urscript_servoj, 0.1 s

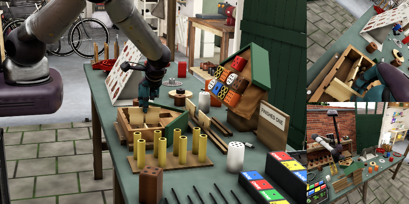R joints 50 58 56 111 -16 36 -84, 434 64 118, -2 -2 -100, 0 100 -2, 0, tips 15 39 124, 24 54 125, 8 55 125, -10 43 56, -20 38 55. Torso joints 785. Base. Camera 158 -1192 561, 23 92 -31, 97 -23 2
servoj([0.8750, 1.0044, 0.9853, 1.9398, -0.2810, 0.6350, -1.4638])
rq_move(255)
set_thumb([0.015, 0.039, 0.124])
set_index([0.024, 0.054, 0.125])
set_middle([0.008, 0.055, 0.125])
set_ring([-0.010, 0.043, 0.056])
set_little([-0.020, 0.038, 0.055])
set_torso([0.785])
set_base([0.000, 0.000, 0.0000])

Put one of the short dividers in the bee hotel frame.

servoj([0.8862, 1.0035, 0.9858, 1.9631, -0.2911, 0.5990, -1.4739])
set_thumb([0.018, 0.065, 0.112])
set_index([0.020, 0.041, 0.120])
set_middle([0.006, 0.042, 0.118])
set_ring([-0.010, 0.042, 0.056])
set_little([-0.019, 0.038, 0.055])
